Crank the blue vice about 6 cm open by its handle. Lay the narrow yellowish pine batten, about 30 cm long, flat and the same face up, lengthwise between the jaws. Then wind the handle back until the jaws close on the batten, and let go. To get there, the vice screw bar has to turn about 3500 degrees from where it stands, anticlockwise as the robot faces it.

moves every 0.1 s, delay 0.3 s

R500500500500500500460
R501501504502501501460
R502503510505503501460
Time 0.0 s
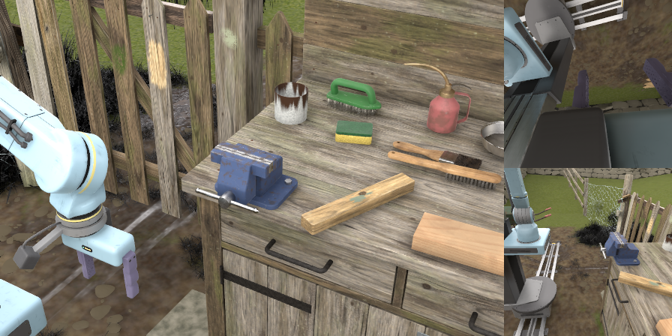C533 R440670432501600500586499450072e371590465

R505506518508506502460
R506508526512509503460
R508509531514511504468
R508509531514511504500
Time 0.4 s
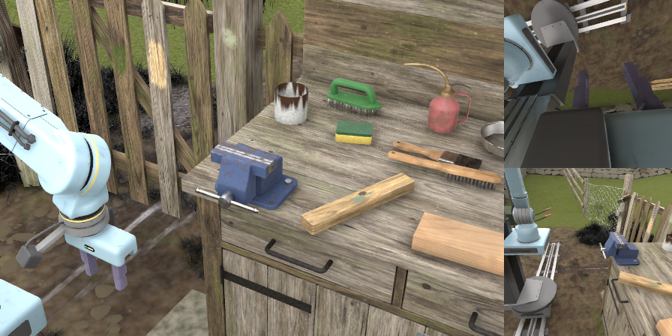C533 R441671436499600507584504446032e373590465

R508509532515511504500
R508510533516511504500
R509509533515511504500
R509508532515511504500
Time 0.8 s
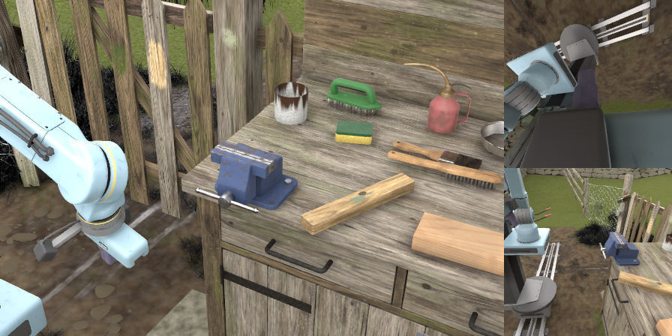C533 R444675450496596529573522435000e378592463

R508508531515511504500
R508509531515511504500
R509509531515511503500
R510508531515511503500
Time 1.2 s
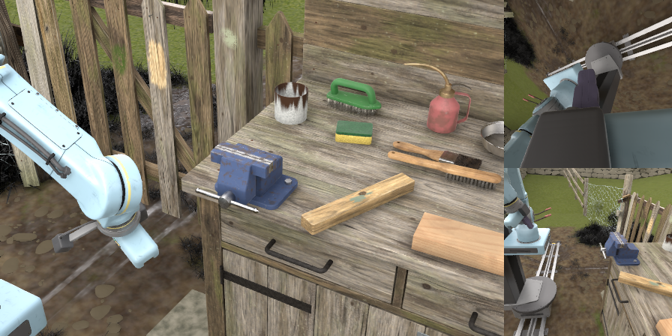C533 R448679464497586550560542432000e384593462

R509508531514511504500
R509508531515511504500
R509507530515511504500
R509507530514511504500
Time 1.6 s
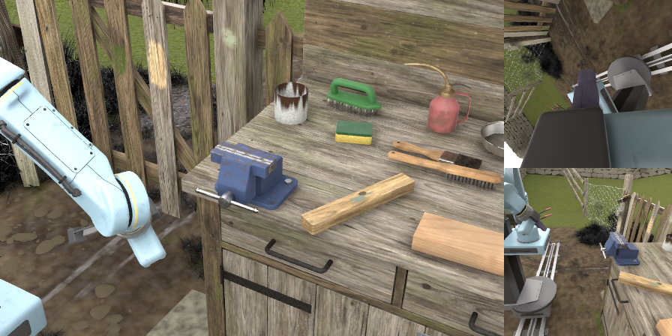C533 R452683478502573569546560435000e390595461

R509508531514511503500
R510508530515511503500
R510508529515511504500
R510508530515511504500e519510497
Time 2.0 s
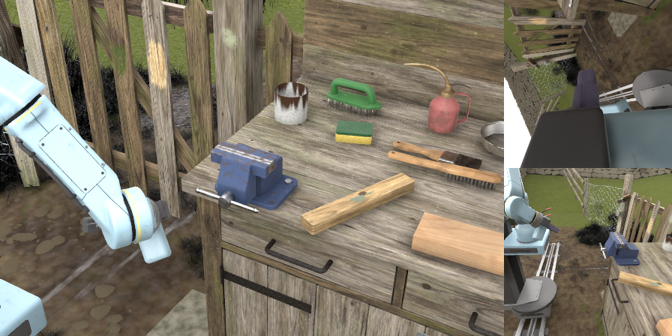C533 R456686492511556582532576444000e397598461

R510507529514511503500
R510507528515511504500
R510508530515511504500
R510508529515511504500
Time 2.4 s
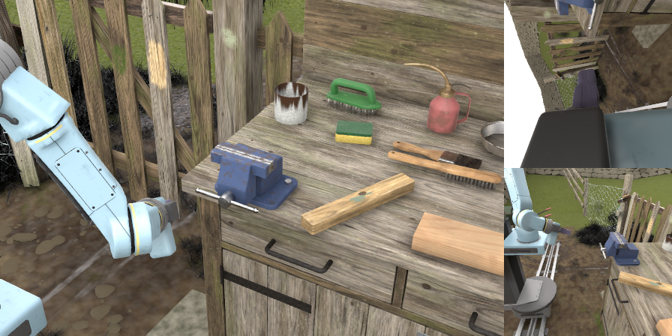C533 R461690507524535591517590461000e405602460

R509507528514511504500
R510507529515511504500
R510507528514511503500
R509507526513510503500
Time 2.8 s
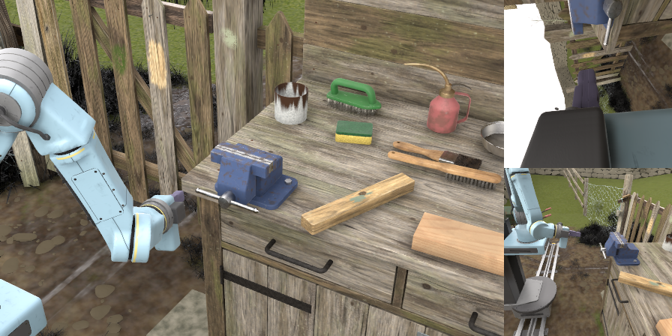C533 R465693518536518592507597478000e416609463

R507505519510508503500
R505504511507505502500
R502502506
R500501502501501500500
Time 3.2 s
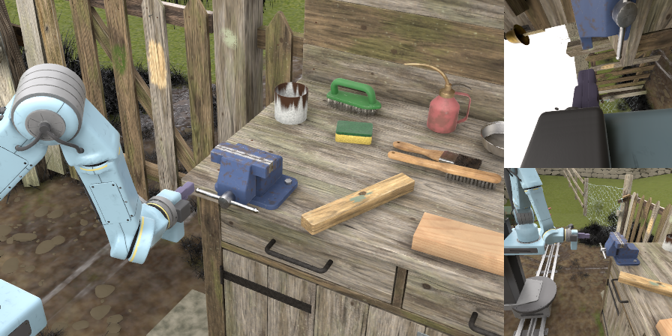C533 R469696529548503587500600497000e426617467

hold
hold
R502501501
R506507509e509509502
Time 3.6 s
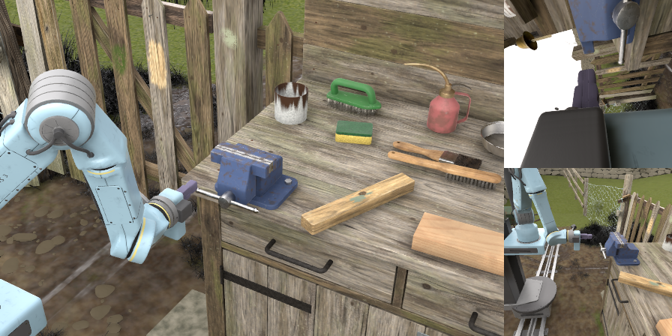C533 R469697530550500586500600500000e428619468

R512514518
R515517523
R515515524
R514510523
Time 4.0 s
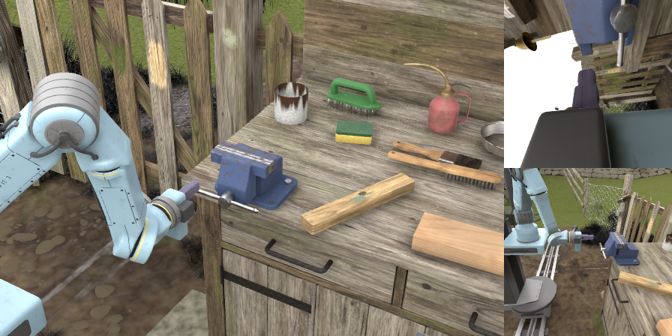C533 R473701536550500587500600500000e431622470

R511506520
R503509513
R495517507
R496528502e517525499
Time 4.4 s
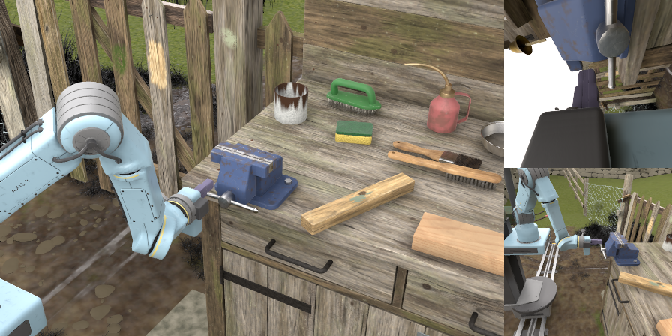C533 R478704544550500587500600500000e436628477

R502534498e520531496
R515540490e522537492
R529538482e519535487
R540521475
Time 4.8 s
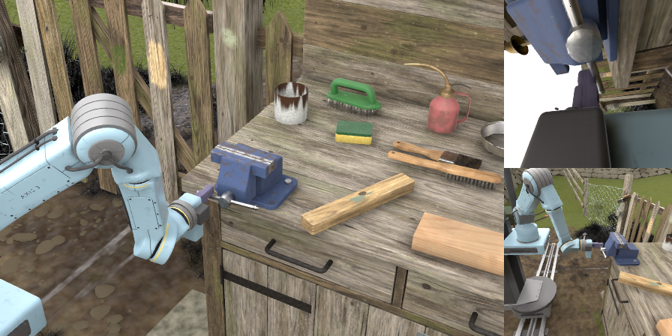C533 R478714546550499586501600500000e442638478

R543498472
R538475475
R528457481
R506449494
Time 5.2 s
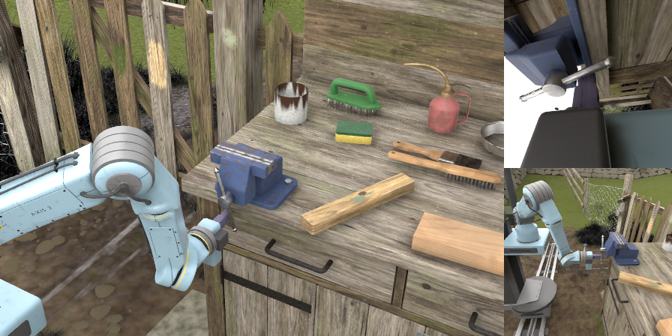C533 R490722538549500587500600500000e447646473

R487450506
R469465517e477467508
R457486524e486481511
R457511524e501502513
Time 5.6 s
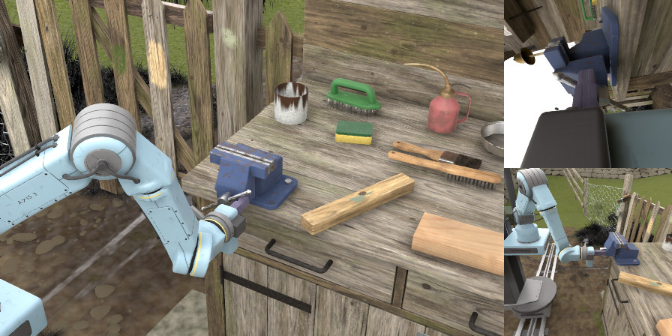C533 R493702536550501586500600499000e438631473

R463530521e515521512
R479545512e526538506
R496552502e530547499
R518546488
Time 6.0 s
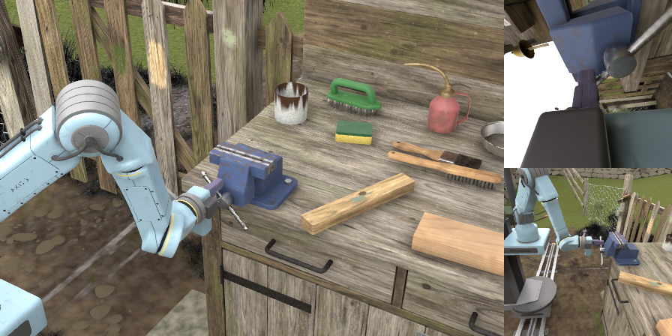C533 R480706543552500586501600500000e437630477

R534534478
R542508473
R542487473
R533466478
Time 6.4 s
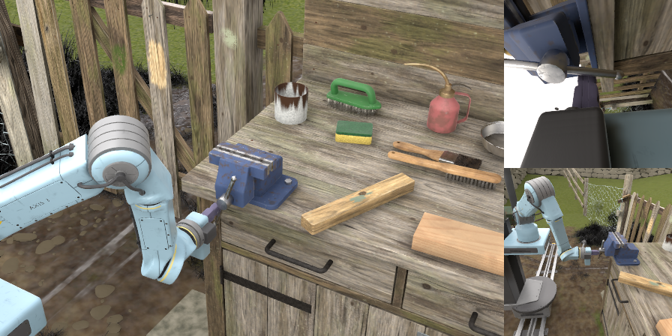C533 R484723540550499587501600500000e447646475

R516452488
R493451503e474459501
R476457513
R461478522
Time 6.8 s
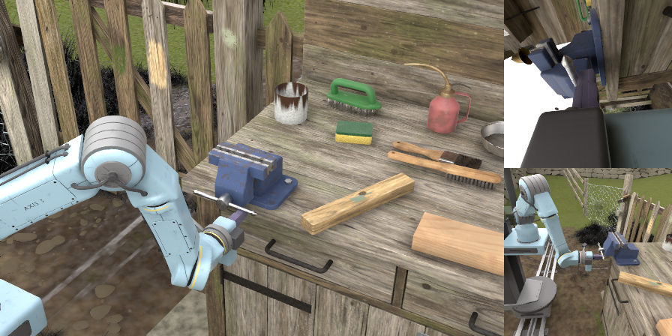C533 R496711532550501587500600499000e442637472

R455500526
R461524523
R471541517e524532508
R490550506e530545499
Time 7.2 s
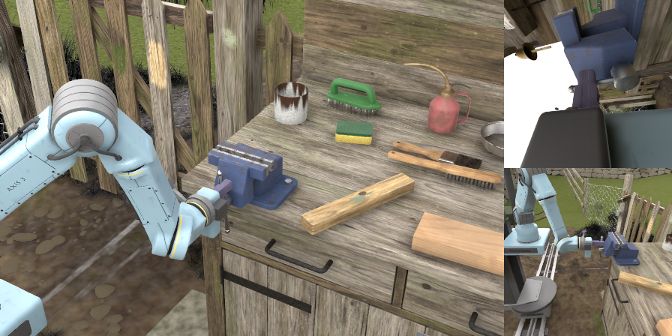C533 R481702540551500586500600500000e434626476

R508550494
R527539482
R540520474
R543495473
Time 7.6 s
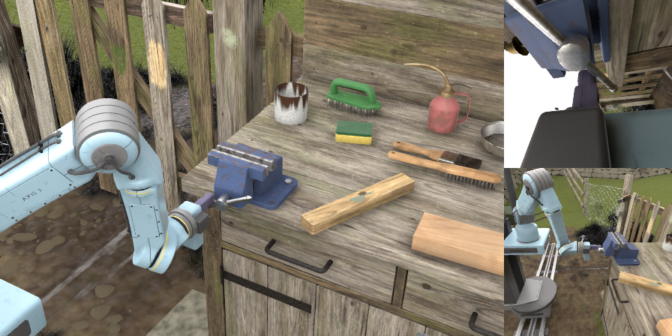C533 R479719542550499586501600500000e444641477

R540476474
R524457483
R503451496
R482455509e473460504
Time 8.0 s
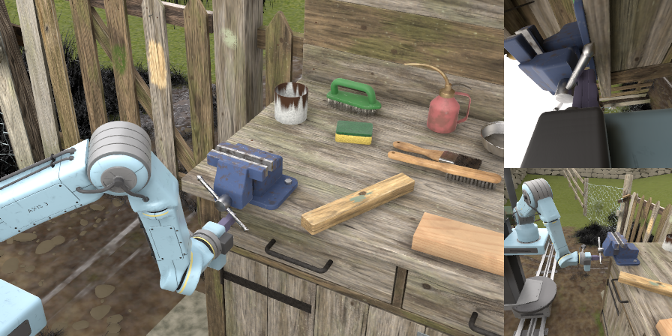C533 R495716531550500587500600500000e445642472

R466469518e477468508
R457492524e488485512
R458509525e500501513
R470513517
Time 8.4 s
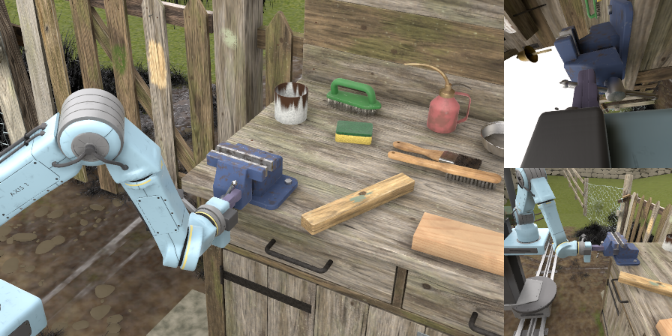C533 R487700536551500586500600499000e434626474

R485506509
hold
hold
hold
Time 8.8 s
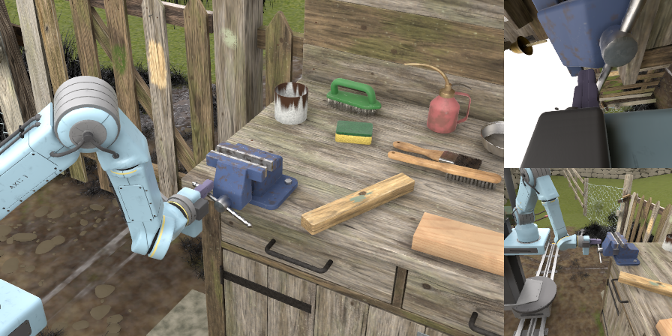C533 R477703541550500586500600500000e434626478

R500501500
R500502500
hold
hold
hold
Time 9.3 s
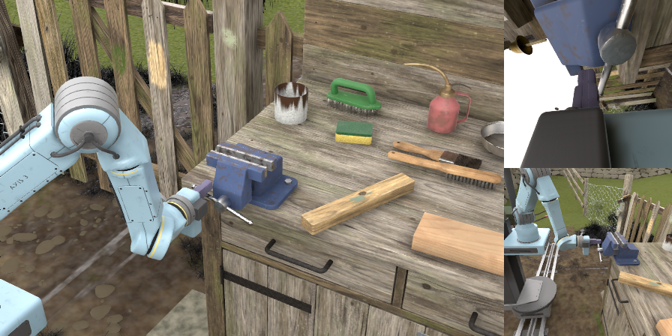C533 R477704541550500586500600500000e434627478

R496522502
R494543502
R507552495
R523545486
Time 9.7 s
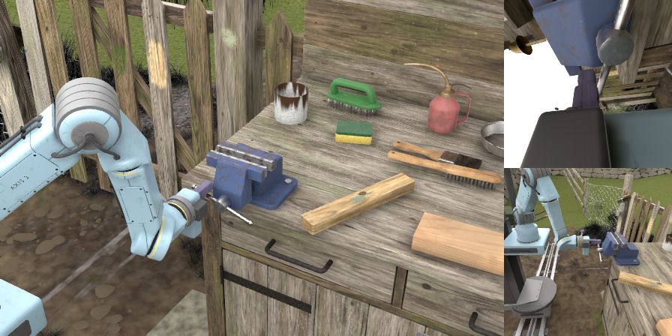C533 R476707542550499586501600500000e437629478

R535527478
R542504473e504507483
R540481474
R532463478
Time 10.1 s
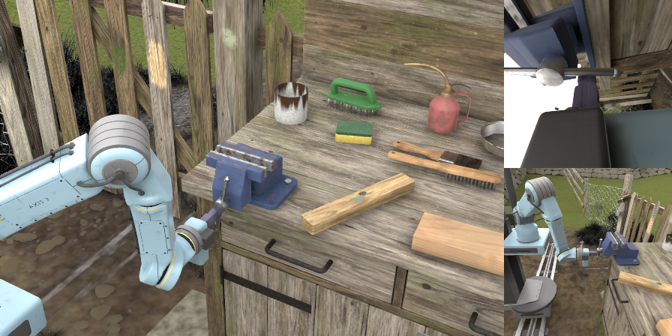C533 R483723537549500587500600500000e446645476

R510451492
R491450505
R473460515
R460478523
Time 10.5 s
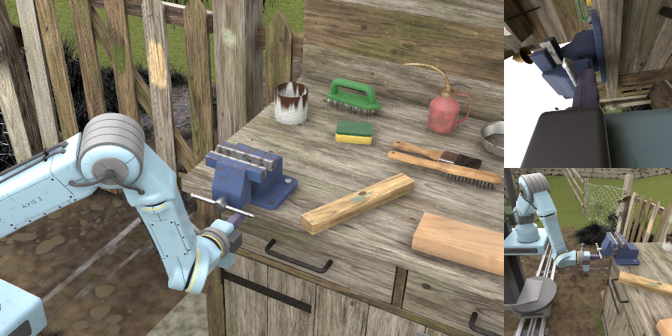C533 R494711530550501587500600499000e441635472

R458504524e497496511
R461524523e512516509
R474542515e525534506
R490551506e531546501
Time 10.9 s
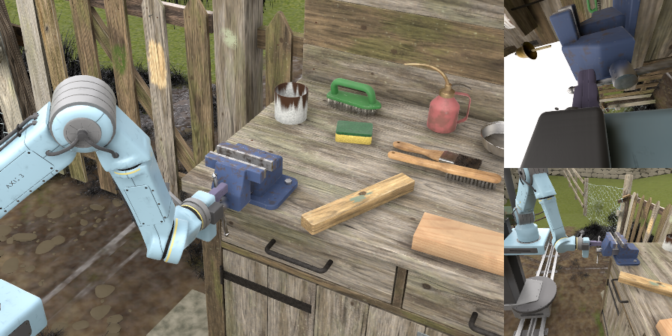C533 R481702537551500586500600500000e433625477

R512548492
R529539482
R541514474
R543492473
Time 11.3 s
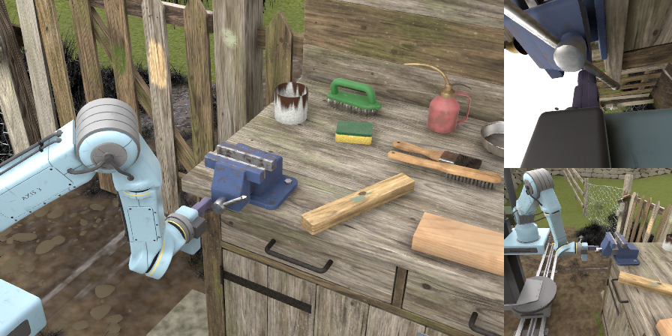C533 R477720539550499587501600500000e444641477

R536471477
R523455484
R499451498
R481454510
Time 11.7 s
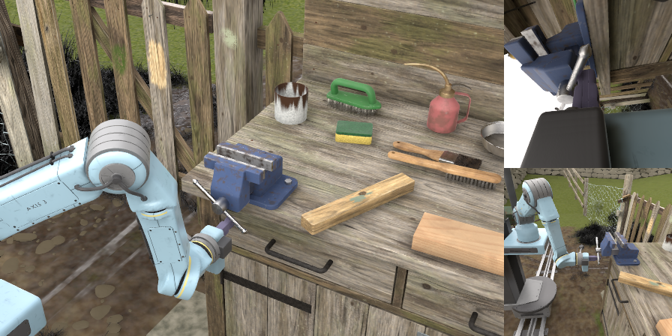C533 R493718530549500587500600499000e444641473

R464472520e477471508
R456493525
R459518523
R466536519
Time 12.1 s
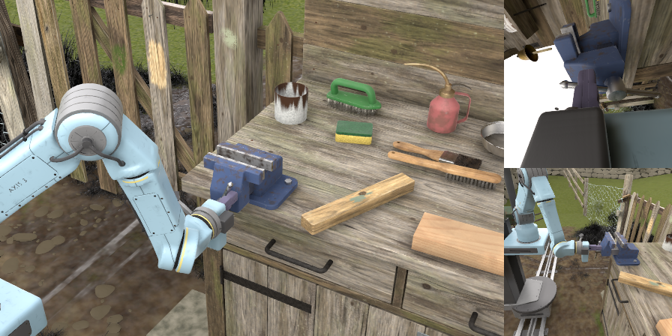C533 R486701532551500586500600499000e433625475

R484548509
R502551498
R523543485
R538527477e515526483
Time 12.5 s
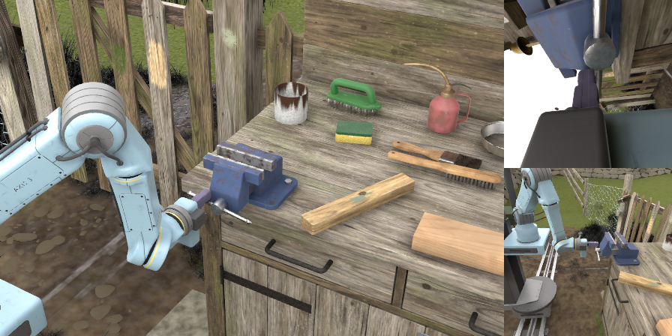C533 R475712539551499586501600500000e439633479

R543501473
R542481473
R529462480
R509452492
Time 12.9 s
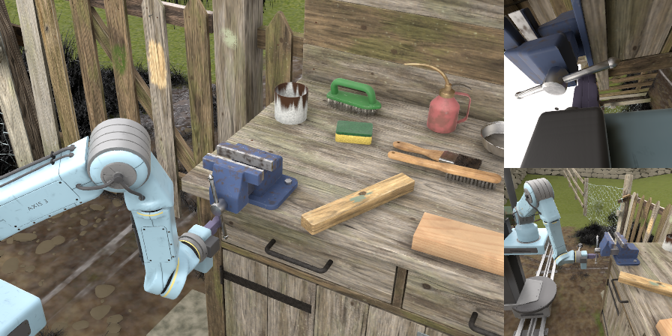C533 R486722532549500587500600500000e446644474

R487454506
R470462516501501500500
R460485523
R457507525
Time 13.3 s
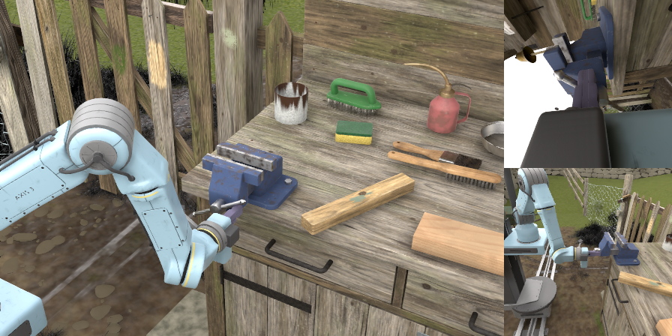C533 R491705528550501587500600499000e436629474

R463529521e516521508
R474545515e529539503
R495551502
R515549491
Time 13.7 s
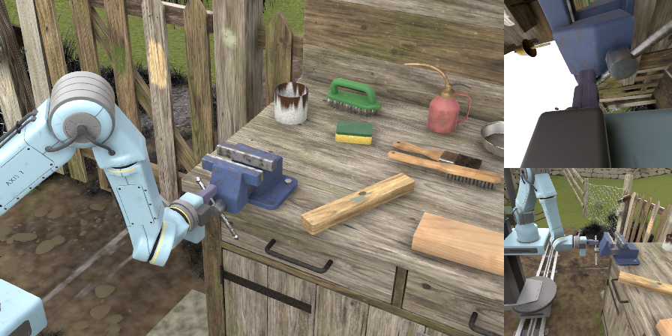C533 R476705536552500586500600500000e435627478

R533534480
R540517475
R529506480
R515504489
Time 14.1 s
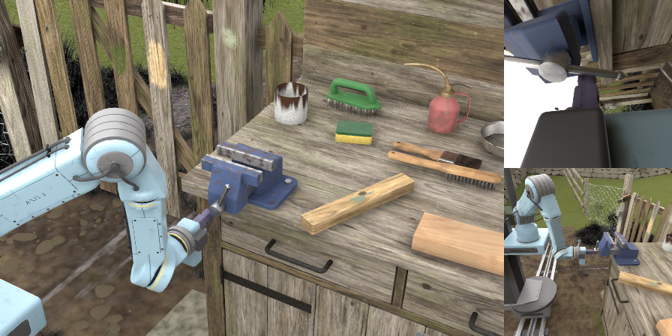C533 R480722534550500587500600500000e445643476

hold
hold
R512484492
R521466487
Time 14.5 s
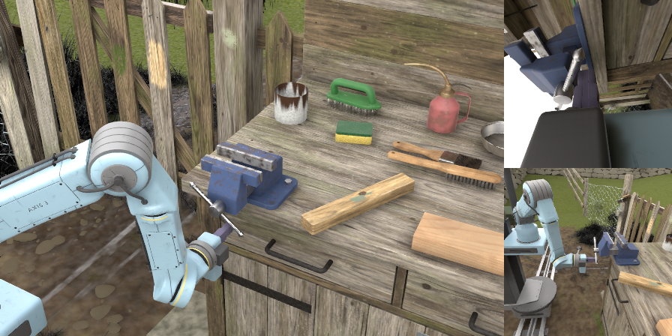C533 R488724529550500586500600500000e446645474

R514452491
R499448500
R478457512e472462505
R462474521
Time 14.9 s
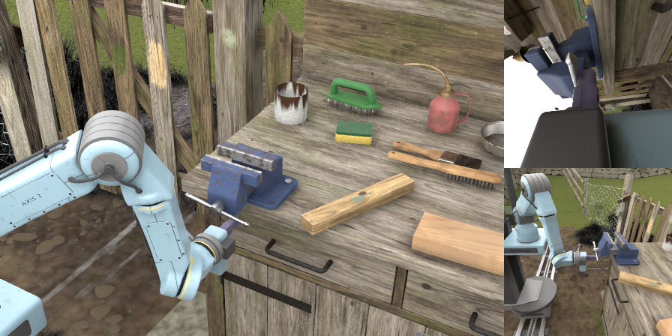C533 R492713526550501587499600499000e441635474

R457499524
R459519524
R470538517
R485550508
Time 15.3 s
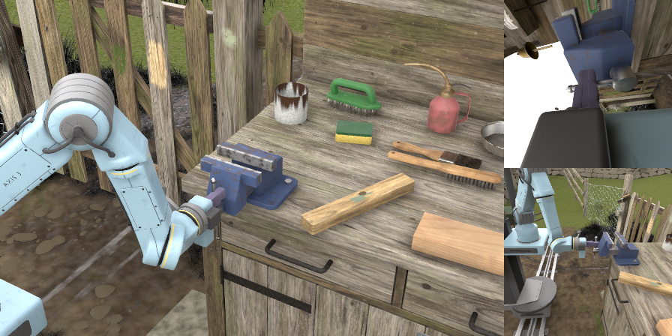C533 R480701532552500586500600500000e432624477

R507550495
R525543485e524539486
R538522476
R543500472
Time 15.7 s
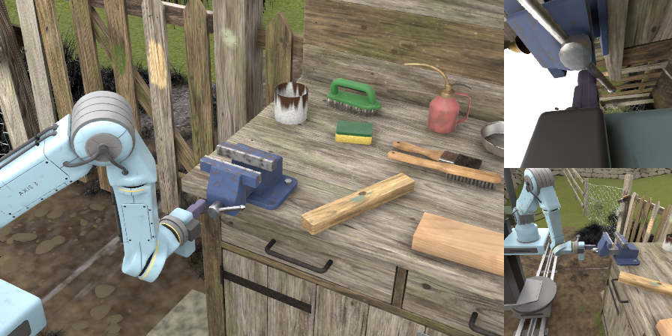C533 R474718536551499586501600500000e443638479

R538478475
R527460481
R504452495
R486453507
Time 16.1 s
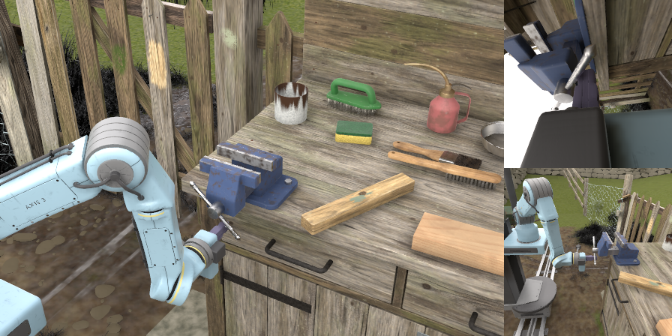C533 R491716525550500587500600500000e444640474

R469466517
R458487524
R458512524
R463531521e519523507
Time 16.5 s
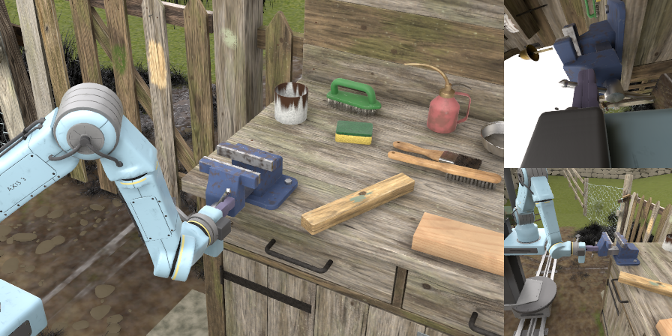C533 R485701528551500586500600500000e433624476

R479547512e531540500
R497553501
R518546489
R534535479
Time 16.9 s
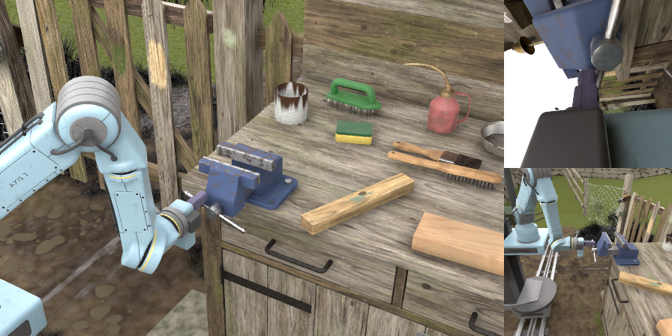C533 R473711535551499586501600500000e438631479

R541509473
R542488472
R534467478
R517454488
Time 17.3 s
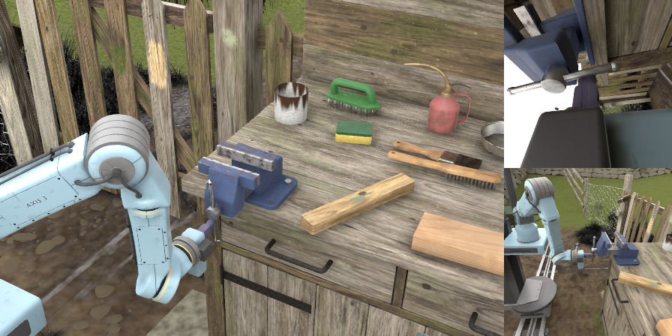C533 R483723529549500587500600500000e445643475

R492453503
R475460513
R462481521
R456501525
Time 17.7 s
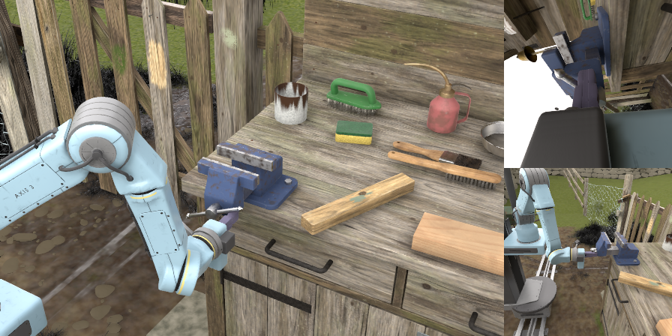C533 R490706524550501586500600499000e436629475

R461525523e512515508
R471542517
R491550505
R509550494
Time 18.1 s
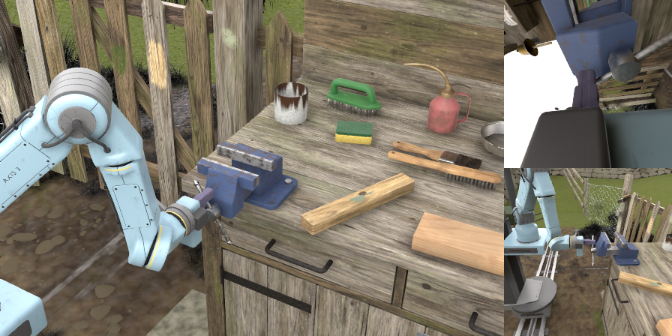C533 R474704532552500586500600500000e433625479

R527540483
R540522474
R542496473
R539476474
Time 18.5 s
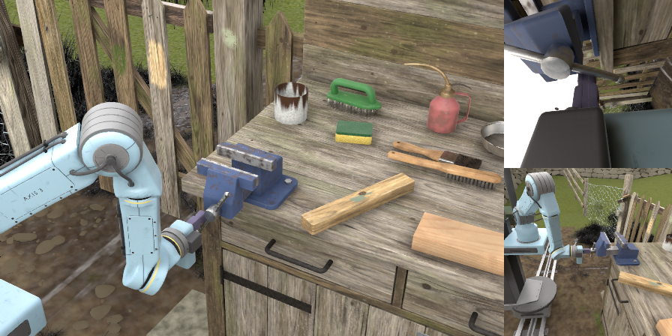C533 R477722531550499587500600500000e444642477

R524458483
R504453495
R490458505
R483472509
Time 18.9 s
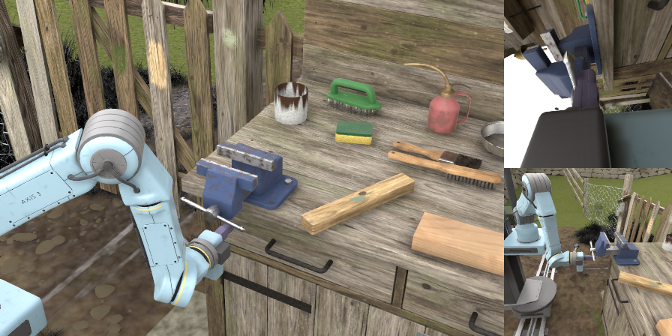C533 R490713522550501587500600499000e441635474

R488488507
hold
R500501500
hold
